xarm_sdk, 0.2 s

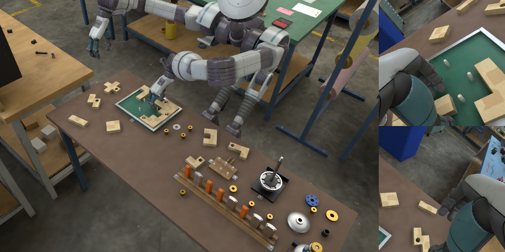R 669 -457 318, 0 0 -100, 99 16 0, 60, tips 21 18 153, 30 98 155, 6 98 155. L 533 -208 39, 1 -5 -100, -100 -4 -1, 49, tips 21 -23 153, 30 -92 155, 5 -92 155. Base. Camera 1453 704 1243, -55 -40 -73, -64 77 6
right.set_servo_cartesian([669.2, -457.0, 318.1, -180.0, -0.1, 99.5])
right.set_gripper_position(427)
right.move_thumb(21.3, 17.9, 153.0)
right.move_index(29.8, 98.2, 154.7)
right.move_middle(5.9, 98.0, 154.5)
left.set_servo_cartesian([533.0, -207.8, 39.2, -179.4, -3.0, -87.9])
left.set_gripper_position(348)
left.move_thumb(21.2, -23.0, 153.2)
left.move_index(29.7, -92.1, 155.1)
left.move_middle(5.3, -92.3, 154.6)
base.move(0.0, 0.0, 0.0)

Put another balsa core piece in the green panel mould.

right.set_servo_cartesian([681.6, -453.0, 311.1, -179.9, -0.1, 100.0])
right.set_gripper_position(429)
right.move_thumb(21.0, 17.7, 152.7)
right.move_index(29.7, 97.7, 154.9)
right.move_middle(5.9, 98.0, 155.0)
left.set_servo_cartesian([533.7, -206.6, 52.2, -179.4, -3.0, -87.9])
left.move_thumb(21.1, -23.4, 153.2)
left.move_index(29.6, -91.9, 155.0)
left.move_middle(5.4, -92.4, 154.5)
base.move(-0.1, 0.1, 0.0)
